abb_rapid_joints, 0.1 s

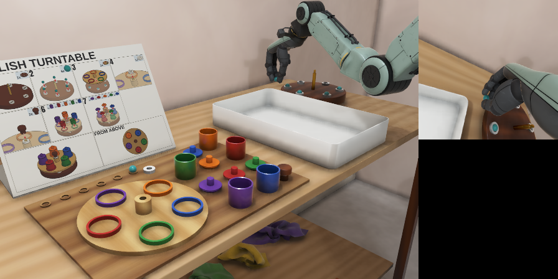R joints 19 34 83 0 -79 0, 757 -216 901, 3 -1 -100, 94 -33 3, 9, tips 19 41 148, 31 70 149, 8 69 150, -13 51 69. Torso joints 600. Base. Camera -83 938 1245, 66 -64 -38, -70 -71 -1
MoveAbsJ [19.4,34.5,83.4,0.3,-79.4,-0.1], vmax, fine, tool0;
g_MoveTo 9.2;
Set_thumb [18.7,41.2,148.5];
Set_index [30.7,69.6,149.3];
Set_middle [7.6,69.4,149.7];
Set_ring [-13.4,50.9,68.9];
Set_torso [600.5];
Set_base [0.0,0.0,0.0];

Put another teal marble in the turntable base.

MoveAbsJ [23.6,38.2,75.5,-0.5,-74.6,1.0], vmax, fine, tool0;
g_MoveTo 0.0;
Set_thumb [20.2,47.4,147.2];
Set_index [30.0,66.3,148.2];
Set_middle [8.3,65.9,148.7];
Set_ring [-13.4,50.9,68.8];
